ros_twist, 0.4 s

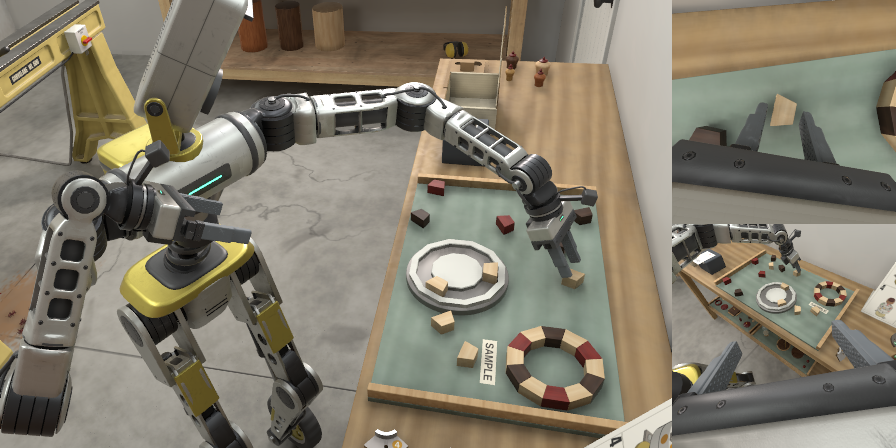R 302 -85 363, 33 79 -53, 95 -26 20, 110. L 608 471 58, 50 7 -87, 15 -99 0, 40. Base. Camera 945 -462 925, -57 53 -63, 72 69 -7

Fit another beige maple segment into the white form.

right_twist: {linear: {x: 0.000, y: 0.000, z: 0.000}, angular: {x: 0.00, y: 0.00, z: 0.00}}
right_gripper: {position: 0.110}
left_twist: {linear: {x: 0.011, y: -0.001, z: -0.023}, angular: {x: 0.00, y: 0.00, z: 0.00}}
left_gripper: {position: 0.040}
cmd_vel: {linear: {x: 0.000, y: 0.000}, angular: {z: 0.000}}
